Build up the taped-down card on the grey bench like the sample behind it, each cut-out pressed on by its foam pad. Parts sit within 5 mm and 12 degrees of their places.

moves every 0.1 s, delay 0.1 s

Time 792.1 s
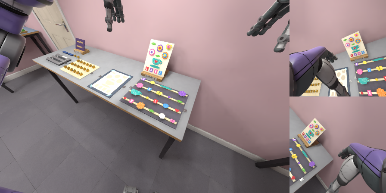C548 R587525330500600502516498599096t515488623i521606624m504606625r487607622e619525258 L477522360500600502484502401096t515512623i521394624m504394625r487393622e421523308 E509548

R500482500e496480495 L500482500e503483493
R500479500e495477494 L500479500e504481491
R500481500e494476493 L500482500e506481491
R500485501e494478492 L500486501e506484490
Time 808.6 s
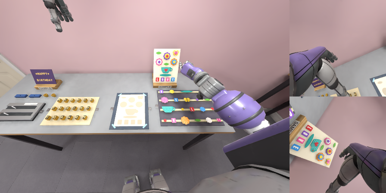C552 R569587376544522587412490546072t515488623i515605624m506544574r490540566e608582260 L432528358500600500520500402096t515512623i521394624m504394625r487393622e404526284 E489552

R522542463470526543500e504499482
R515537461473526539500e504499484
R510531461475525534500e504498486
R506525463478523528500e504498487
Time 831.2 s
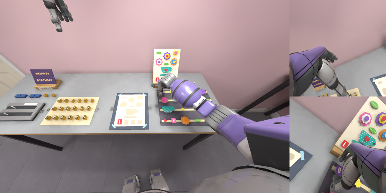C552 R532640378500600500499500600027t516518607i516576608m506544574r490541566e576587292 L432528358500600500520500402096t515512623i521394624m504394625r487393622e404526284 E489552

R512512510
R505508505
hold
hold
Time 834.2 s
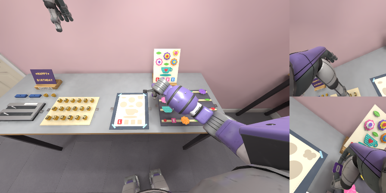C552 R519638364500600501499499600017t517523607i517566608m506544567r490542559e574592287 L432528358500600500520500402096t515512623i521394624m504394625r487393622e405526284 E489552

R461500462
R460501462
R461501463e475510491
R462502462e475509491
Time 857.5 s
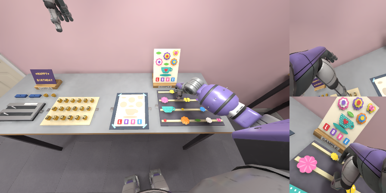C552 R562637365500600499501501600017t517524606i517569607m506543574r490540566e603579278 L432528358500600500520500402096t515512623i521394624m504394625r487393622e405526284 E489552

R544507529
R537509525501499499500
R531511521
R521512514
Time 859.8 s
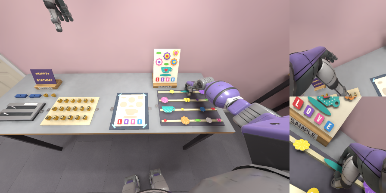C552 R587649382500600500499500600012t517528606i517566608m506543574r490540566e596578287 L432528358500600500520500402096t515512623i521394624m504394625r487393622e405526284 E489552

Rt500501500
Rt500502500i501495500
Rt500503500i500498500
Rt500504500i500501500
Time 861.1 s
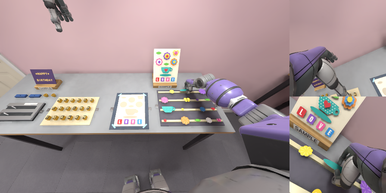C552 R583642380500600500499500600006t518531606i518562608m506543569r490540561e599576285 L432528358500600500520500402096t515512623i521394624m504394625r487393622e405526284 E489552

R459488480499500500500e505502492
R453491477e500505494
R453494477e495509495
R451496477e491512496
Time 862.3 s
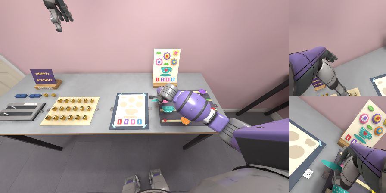C552 R525637351501600498499502600006t518531606i518562608m506543567r490541560e586591280 L432528358500600500520500402096t515512623i521394624m504394625r487393622e405526284 E489552

R452500477
R452501476
R453503476499499500500
R453505476e464510499
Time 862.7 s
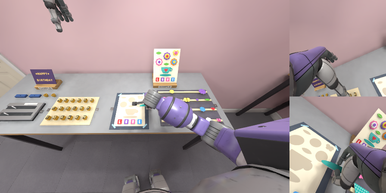C552 R505637341501600497499503600006t518531606i518562608m506543567r490541560e572597281 L432529358500600500520500402096t515512623i521394624m504394625r487393622e405526284 E489552

R452508477e463509498
R456510479e465508496
R462513481499500501500e469506494
R473515487e478504494
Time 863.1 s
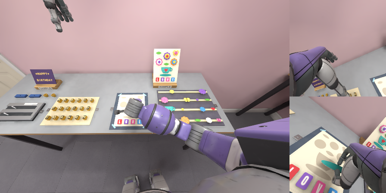C552 R486641331501600497499503600006t518531606i518562608m506543567r490541560e557601279 L432529358500600500520500402096t515512623i521394624m504394625r487393622e405526284 E489552

R482517491e485503495
R490515494500500500500
hold
hold
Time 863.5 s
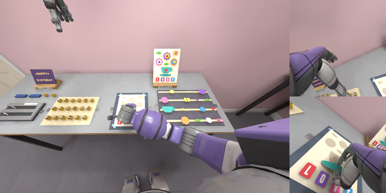C552 R479647328500600496499504600006t518531606i518562608m506543567r490541560e550602277 L432528358500600500520500402096t515512623i521394624m504394625r487393622e405526284 E489552

R500500500
hold
R501504500500503500500
R503510500500509500500
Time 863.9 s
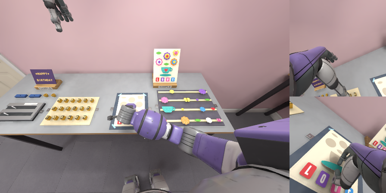C552 R479647328500600496499504600006t518531606i518562608m506543567r490541560e550602277 L432528358500600500520500402096t515512623i521394624m504394625r487393622e405526284 E489552

R503513499500510499500
R502510500500506499500
R501507500
R500506500
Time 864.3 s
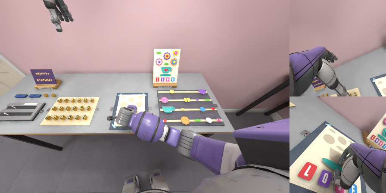C552 R480651328501600496510504599006t518531606i518562608m506543567r490541560e547603275 L432528358500600500520500402096t515512623i521394624m504394625r487393622e405526284 E489552

R500505500
R500505500
hold
hold
hold
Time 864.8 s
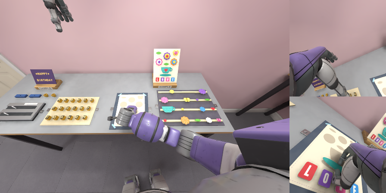C552 R480652328500600496510504599006t518531606i518562607m506543567r490541560e547603275 L432528358500600500520500402096t515512623i521394624m504394625r487393622e404526284 E489552

Rt500501500i500498500r500500499
Rt499500500i500499500r500500499
Rt500499500i500501500r500500501
Rt500498500i500502500r500500501
Rt500497501i500503500
Rt500496501i500503500
Ri500504501
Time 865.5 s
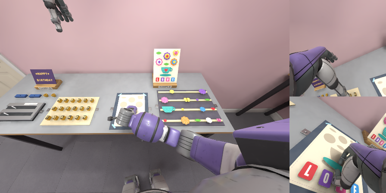C552 R480653328500600496510504599008t517530605i518563606m506543567r490541560e547603275 L432528358500600500520500402096t515512623i521394624m504394625r487393622e405526284 E489552

Ri499504502
Ri499504502
Ri499504502
Ri499504502
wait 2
R501497500t499494500i498511502m500500503r500499502
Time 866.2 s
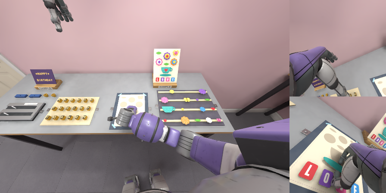C552 R479653328500600496510504599013t517527606i518565606m506543567r490541560e547603275 L432528358500600500520500402096t515512623i521394624m504394625r487393622e405526284 E489552

R502492500t498489501i497518502m500500505r500499504
R506484502500499500500t498488503i497518503m500500505r500499504
R511478503t499492503i499507502m500500504r500500503
R520477504500498500500i500499501r500500502
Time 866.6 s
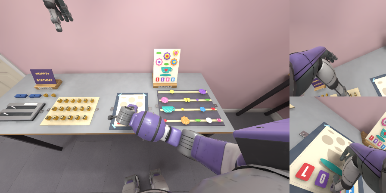C552 R481648328500600496509504599033t516516608i515584610m506543572r490540564e548603275 L432528358500600500520500402096t515512623i521394624m504394625r487393622e405526284 E489552

R530479506501498500500e530496505
R541482508501498500500m500500501r500500501e540494504
R549485510501498500500e546492501
R552491510500498500500e548491497
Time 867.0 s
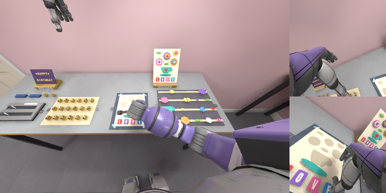C552 R493640331500600498507502600033t516514609i515581610m506543574r490540566e560602277 L432528358500600500520500402096t515512623i521394624m504394625r487393622e405526284 E489552

R552494510500498500500e548488495
R553498510500498500500e548485493
R552501510501497500500e546482491
R553505510e545479490
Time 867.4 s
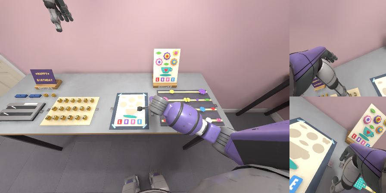C552 R517637335500600498503502600033t516514609i515581610m506543574r490540566e580597275 L432528358500600500520500402096t515512623i521394624m504394625r487393622e405526284 E489552

R550506510501498500500
R544509508501498500500
R535511507
R525512505500499500500
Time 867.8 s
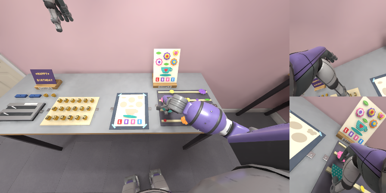C552 R537640339500600500500500600033t516514609i515581610m506543574r490540566e597588270 L432528358500600500520500402096t515512623i521394624m504394625r487393622e404526284 E489552

R516511503
R508507501
R502503500
hold
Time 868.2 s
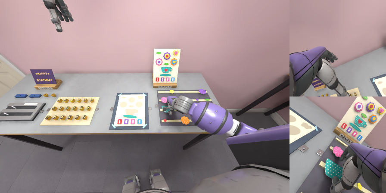C552 R543644340500600500499500600033t516514609i515581610m506543574r490540566e602585268 L432528358500600500520500402096t515512623i521394624m504394625r487393622e405526284 E489552

hold
R499507500
R499514499
R500514499
R501508500
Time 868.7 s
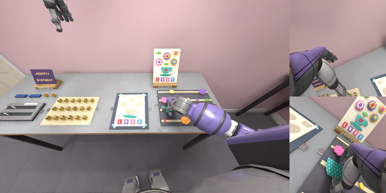C552 R543647340500600500499500600033t516514609i515581610m506543574r490540566e601586268 L432528358500600500520500402096t515512623i521394624m504394625r487393622e405526284 E489552

R500504500
hold
hold
hold
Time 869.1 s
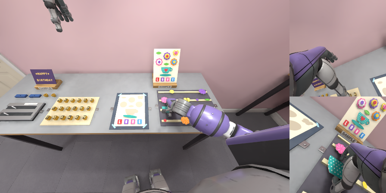C552 R543649340500600500499500600033t516514609i515581610m506543574r490540566e600587267 L432528358500600500520500402096t515512623i521394624m504394625r487393622e405526284 E489552

Rt501505497i501494497
hold
Ri501495498
Rt500503499i500499500
Ri500498500m500500499r500500499
Rt500503499i500497499m500500497r500500497
hold
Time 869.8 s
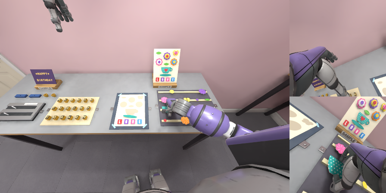C552 R543649340500600500499500600027t516518607i516576607m506543574r490540566e600587267 L432528358500600500520500402096t515512623i521394624m504394625r487393622e405526284 E489552

Rm500500497r500500497
Rm500500497r500500497
Rm500500497
hold
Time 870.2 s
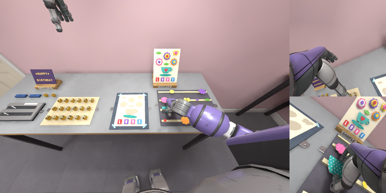C552 R543649340500600500499500600026t517518607i516576607m506543570r490540562e600587267 L432528358500600500520500402096t515512623i521394624m504394625r487393622e405526284 E489552

R500498501m500500498r500501498
R500494501
R497489500
R492485499
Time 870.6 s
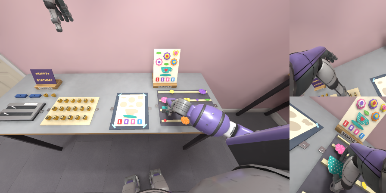C552 R543649340500600500499500600026t517519607i516576607m506543568r490541560e600587267 L432528358500600500520500402096t515512623i521394624m504394625r487393622e405526284 E489552

R484483499
R474483499499499500500
R463485499e476512516
R453488499498500500500e466516519
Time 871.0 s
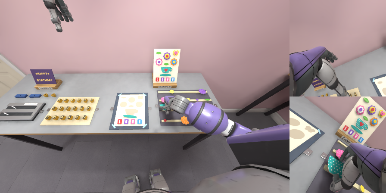C552 R537641340500600499499501600026t517519606i516576607m506543567r490541559e598588270 L432528358500600500520500402096t515512623i521394624m504394625r487393622e404526284 E489552

R448491498e458518519
R446493498498500500500
R446498498
R447501498499500500500
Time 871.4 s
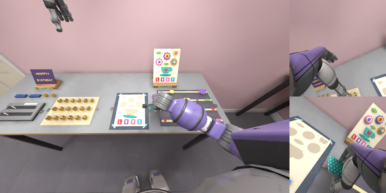C552 R516637339500600497499503600026t517519606i516576607m506543567r490541559e582595277 L432528358500600500520500402096t515512623i521394624m504394625r487393622e405526284 E489552

R446504498499500500500
R447507498499500500500e452505511
R450511498499500500500
R458513498499500500500
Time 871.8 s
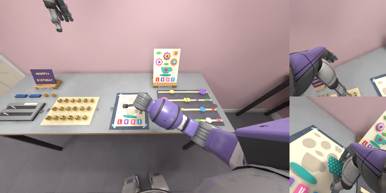C552 R494639338500600495499505600026t517519606i516576607m506543567r490541559e561599282 L432528358500600500520500402096t515512623i521394624m504394625r487393622e405526284 E489552

R470515499499500500500
R480517499
R490513500
R496507499
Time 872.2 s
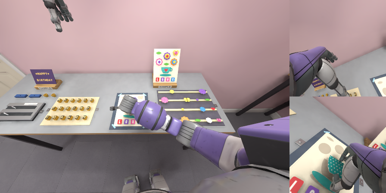C552 R480645338501600493499507600026t517519606i516576607m506543567r490541559e548599282 L432528358500600500520500402096t515512623i521394624m504394625r487393622e405526284 E489552

R499501500
R500500500
hold
R501503500
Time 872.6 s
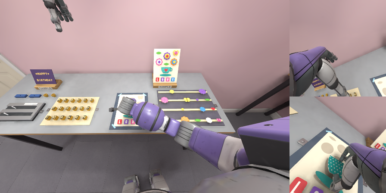C552 R478647337500600494499506600026t517519606i516576607m506543567r490541559e547600282 L432528358500600500520500402096t515512623i521394624m504394625r487393622e405526284 E489552

R500510499499499500500
R500513498
R500510499500499500500
R500507500
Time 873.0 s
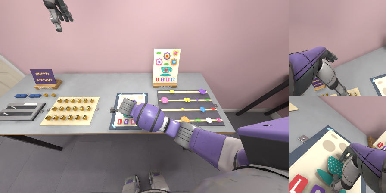C552 R479650337501600493498507600026t517519606i516576607m506543567r490541559e547600281 L432528358500600500520500402096t515512623i521394624m504394625r487393622e405526284 E489552

R501507500
R500505500
R500505499
hold
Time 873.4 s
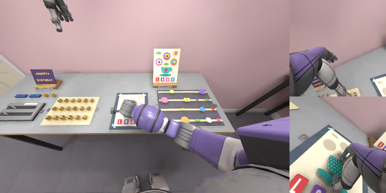C552 R478652338500600494498506600026t517519606i516576606m506543567r490541559e547600281 L432528358500600500520500402096t515512623i521394624m504394625r487393622e404526284 E489552

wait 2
Rt499501500i500498500
Rt500499500i500499500
Ri500501500
Rt500498501i500502502
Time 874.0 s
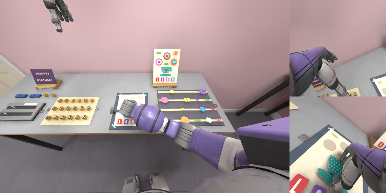C552 R478652337500600493498507600027t516518606i516576606m506543567r490541559e547600281 L432528358500600500520500402096t515512623i521394624m504394625r487393622e405526284 E489552

Rt500497501i499503503
Ri499502503
R501504499t500497502i499502503
Rt500496501i499503503
Rt501496501i499504503
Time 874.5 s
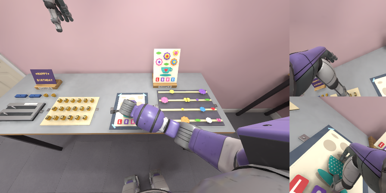C552 R478652338500600493498507600028t516517607i516577608m506543567r490541559e546600281 L432528358500600500520500402096t515512623i521394624m504394625r487393622e405526284 E489552

Rt501496501i499505503
R501500498
R501492498i499506503
R501489500i499505502
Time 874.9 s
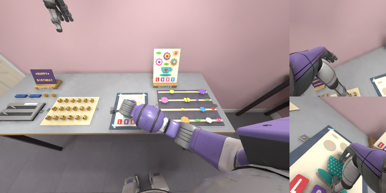C552 R478651337500600493498507600032t516514608i515579611m506543567r490541559e547600281 L432529358500600500520500402096t515512623i521394624m504394625r487393622e405526284 E489552

R501491501t499500501i500500499m500500502r500500502
Ri500498498m500500504r500499504e502497503
Rm500500505r500499505
Ri500499499m500500504r500499504
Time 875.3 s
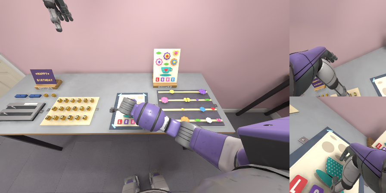C552 R479648337500600493498507600033t516514609i515581610m506543570r490541562e547600282 L432528358500600500520500402096t515512623i521394624m504394625r487393622e405526284 E489552

Rm500500503r500500503
hold
R500499500t501503498i501497498
R505492501t501509498i501492498r500500501
R511485502t500507499i500498500
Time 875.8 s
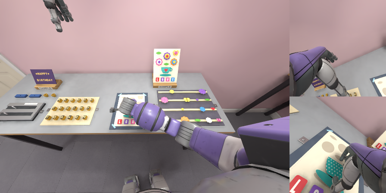C552 R479648337500600493498507600032t516514609i515579609m506543574r490540566e547600282 L432528358500600500520500402096t515512623i521394624m504394625r487393622e405526284 E489552

R520482503t500503499i500497499r500500499
R529483504i500497499r500499500
R541486507501500500500t501502499i501494499r500500501
R549488508i501495500r500500501e544495499
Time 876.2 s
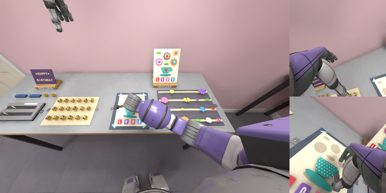C552 R485642338500600493498507600023t516521607i516575608m506543574r490540566e555599283 L432528358500600500520500402096t515512623i521394624m504394625r487393622e405526284 E489552

R552492509t500503500i500496500e546492498
R553495510t500502500i500498500e545490495
R553498509501500500500t500501500i500498500r500500499e544488492
R553499508t501504498i501495498m500500498r500500497
